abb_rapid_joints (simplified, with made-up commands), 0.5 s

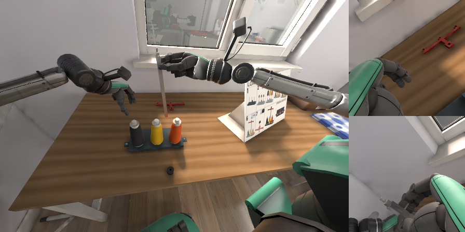R joints 95 97 -80 132 112 -11 64, 493 -183 336, 22 96 -18, 97 -23 0, 7, tips 16 38 123, 24 61 125, 6 60 124, -10 43 56, -22 41 51. L joints 97 25 -85 91 71 -57 45, 569 -71 152, -11 -19 -98, -88 48 0, 58, tips 15 -10 125, 24 -83 126, 6 -83 126, -10 -40 66, -22 -40 59. Torso joints 186. Base. Head -28 34. Camera 164 -41 475, 61 -38 -69, -45 -89 9
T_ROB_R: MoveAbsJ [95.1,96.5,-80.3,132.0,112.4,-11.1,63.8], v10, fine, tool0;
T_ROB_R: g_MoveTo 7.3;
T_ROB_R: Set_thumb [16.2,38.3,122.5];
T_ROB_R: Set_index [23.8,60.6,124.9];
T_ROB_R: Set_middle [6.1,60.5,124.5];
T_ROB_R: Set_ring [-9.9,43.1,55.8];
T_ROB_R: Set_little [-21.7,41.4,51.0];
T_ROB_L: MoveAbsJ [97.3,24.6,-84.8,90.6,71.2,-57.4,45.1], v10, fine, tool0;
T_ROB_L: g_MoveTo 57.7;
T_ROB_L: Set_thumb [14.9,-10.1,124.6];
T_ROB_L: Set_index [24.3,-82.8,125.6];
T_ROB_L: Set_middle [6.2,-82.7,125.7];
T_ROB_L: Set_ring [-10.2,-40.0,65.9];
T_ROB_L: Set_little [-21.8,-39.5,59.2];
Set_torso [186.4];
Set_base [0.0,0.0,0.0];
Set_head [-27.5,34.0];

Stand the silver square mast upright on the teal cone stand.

T_ROB_R: MoveAbsJ [85.2,93.1,-88.2,133.9,109.6,13.2,60.7], v150, fine, tool0;
T_ROB_R: g_MoveTo 0.0;
T_ROB_R: Set_thumb [18.1,51.2,117.6];
T_ROB_R: Set_index [22.2,55.2,123.4];
T_ROB_R: Set_middle [6.2,53.8,121.4];
T_ROB_R: Set_ring [-10.0,43.4,55.6];
T_ROB_R: Set_little [-21.3,41.5,51.0];
T_ROB_L: MoveAbsJ [97.2,24.6,-84.8,90.6,71.1,-57.4,45.2], v10, fine, tool0;
T_ROB_L: g_MoveTo 58.2;
T_ROB_L: Set_thumb [15.2,-9.5,124.6];
T_ROB_L: Set_index [24.2,-82.7,125.6];
T_ROB_L: Set_middle [6.1,-82.5,125.7];
T_ROB_L: Set_ring [-10.2,-39.9,65.9];
T_ROB_L: Set_little [-21.5,-39.5,58.9];
